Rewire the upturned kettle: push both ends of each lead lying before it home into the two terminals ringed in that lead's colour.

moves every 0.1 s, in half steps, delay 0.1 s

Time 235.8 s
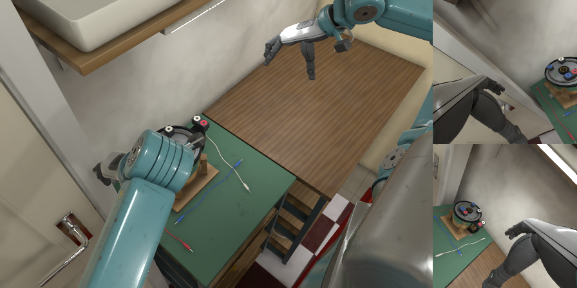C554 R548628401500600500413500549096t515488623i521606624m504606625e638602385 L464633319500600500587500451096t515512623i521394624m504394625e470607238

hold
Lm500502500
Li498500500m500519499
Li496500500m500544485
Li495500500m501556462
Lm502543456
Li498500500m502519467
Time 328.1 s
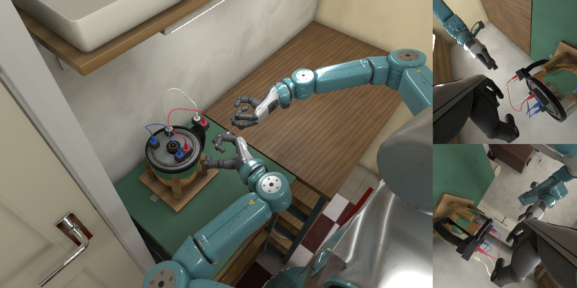C554 R514670403404520522477497403026t516519607i517575608m506544574e634645420 L497663364407524530469500405025t516481606i516425608m506457574e482663280

hold
hold
hold
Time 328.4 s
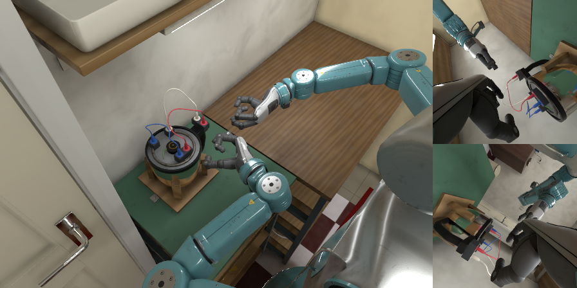C554 R514670403404520522477497403026t516519607i517575608m506544574e634646420 L497663364408524530469500405025t516481606i516425608m506457574e482663280

done
